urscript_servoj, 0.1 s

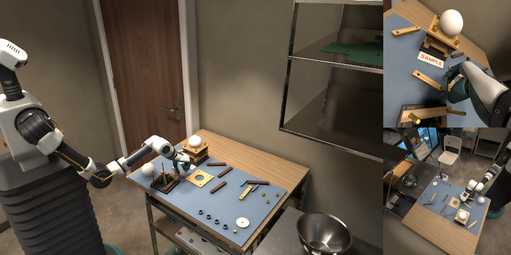R joints 26 9 81 6 -69 4, 581 -304 54, 0 0 -100, 100 -10 0, 25, tips 15 27 125, 24 67 126, 6 67 126, -10 40 66, -21 40 59. Torso joints 443. Base. Camera -103 -1313 983, 53 70 -48, 78 -62 -5
servoj([0.4456, 0.1548, 1.4051, 0.0999, -1.2076, 0.0705])
rq_move(188)
set_thumb([0.015, 0.027, 0.125])
set_index([0.024, 0.067, 0.126])
set_middle([0.006, 0.067, 0.126])
set_ring([-0.010, 0.040, 0.066])
set_little([-0.021, 0.040, 0.059])
set_torso([0.443])
set_base([0.000, 0.000, 0.0000])

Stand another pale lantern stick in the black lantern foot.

servoj([0.4327, 0.1498, 1.3505, 0.0967, -1.1376, 0.0664])
rq_move(194)
set_thumb([0.015, 0.030, 0.125])
set_index([0.024, 0.063, 0.126])
set_middle([0.006, 0.064, 0.126])
set_little([-0.022, 0.040, 0.059])
set_base([0.000, 0.000, -0.0007])
